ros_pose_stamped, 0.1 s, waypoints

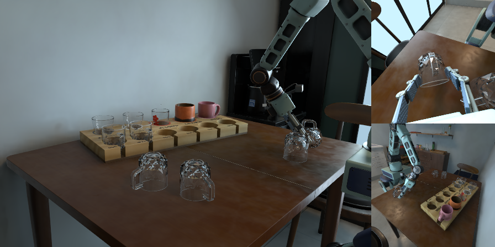R 350 -204 41, -44 -41 -80, -68 73 0, 81. Camera -81 898 373, 65 -71 -26, -73 -68 2
pose: {position: {x: 0.3498, y: -0.2043, z: 0.0411}, orientation: {x: 0.348, y: -0.882, z: 0.118, w: 0.294}}
gripper: {position: 0.0807}

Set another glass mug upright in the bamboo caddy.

pose: {position: {x: 0.3493, y: -0.2049, z: 0.0409}, orientation: {x: 0.349, y: -0.883, z: 0.117, w: 0.293}}
gripper: {position: 0.0627}
